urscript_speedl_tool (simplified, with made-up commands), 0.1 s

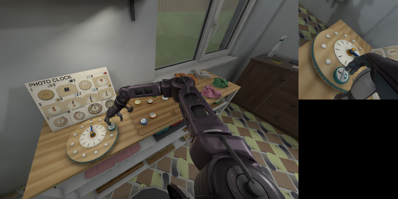R -196 484 342, 0 100 0, -93 0 -37, 52, tips 13 7 105, 20 72 106, 5 71 105, -8 34 56, -18 32 51. Base. Camera 556, 0 67 74, 100 0 0

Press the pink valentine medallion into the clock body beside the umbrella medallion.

speedl(in_tool([0.000, 0.000, 0.000, 0.00, 0.00, 0.00]), a=5)
rq_move(90)
set_thumb([0.000, 0.000, 0.000])
set_index([0.000, 0.000, 0.000])
set_middle([0.000, 0.000, 0.000])
set_ring([0.000, 0.000, 0.000])
set_little([0.000, 0.000, 0.000])
set_base([0.000, 0.000, 0.00])
